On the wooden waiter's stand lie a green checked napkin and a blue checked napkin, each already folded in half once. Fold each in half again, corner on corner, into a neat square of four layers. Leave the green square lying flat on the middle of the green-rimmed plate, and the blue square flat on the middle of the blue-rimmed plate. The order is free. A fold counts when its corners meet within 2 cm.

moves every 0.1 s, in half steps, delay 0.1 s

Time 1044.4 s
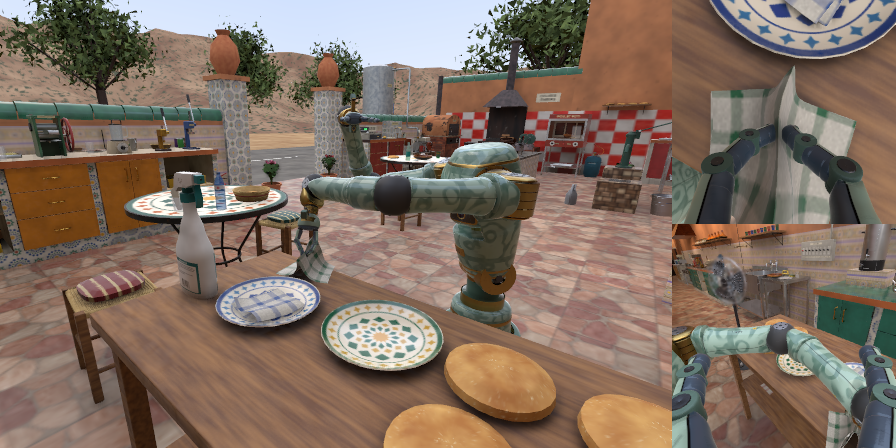C516 R516499499515507401401498484083t500450596i500549597e533553554 L481577452487586450403499525000t500504597i500492598e531536428

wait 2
L502498497
L502492497
L502476494e499480504
L501456488e506456499
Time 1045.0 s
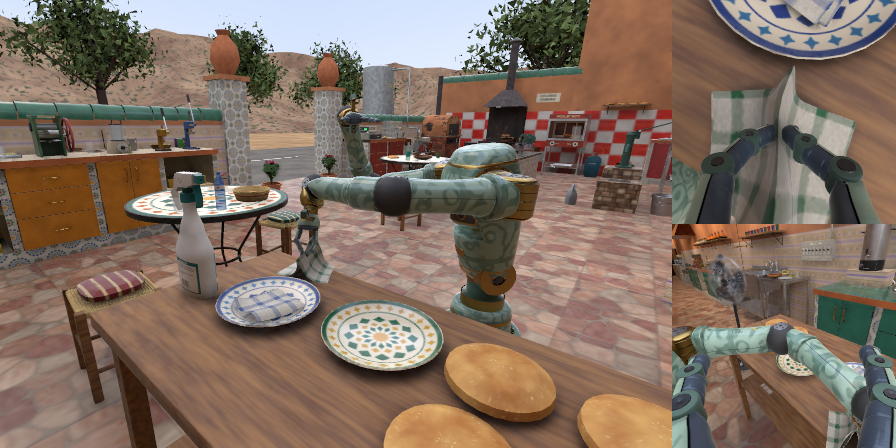C516 R516499499515507401401498484083t500450596i500549597e532553554 L480577452487586450403500525000t500504597i500492598e531536428

L502436484e508446496
L507426473500504503500e512444484
L517434456503508507500e521448454
L528446441505512511500e532456427
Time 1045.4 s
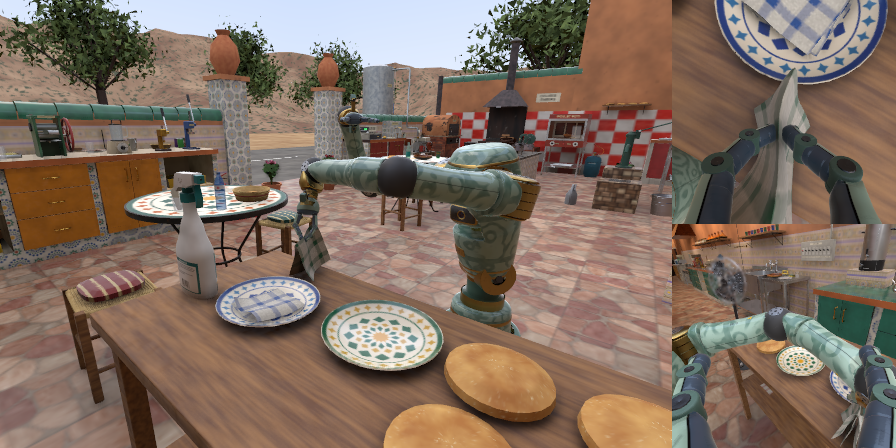C516 R516499499515507401401498484083t500450596i500549597e533553554 L481565448486586450403499526000t500504597i500492598e533525425

L533456433506514512500
L535464431506514512500
L532476427506512512500
L532488422506512512500
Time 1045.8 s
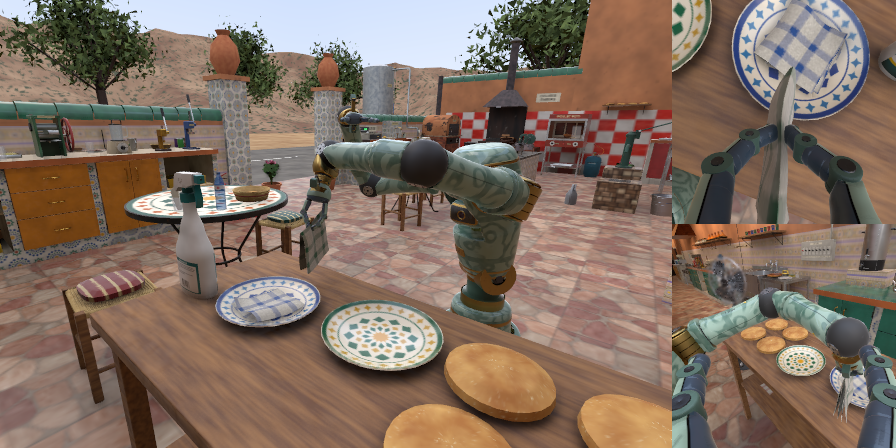C516 R516499498515507401401498484083t500450596i500549597e533553554 L487555435474586456407489535000t500504597i500493598e542518408

L533494420506514512500
L532496422505514511500
L530500421505512511500
L530504421506512512500
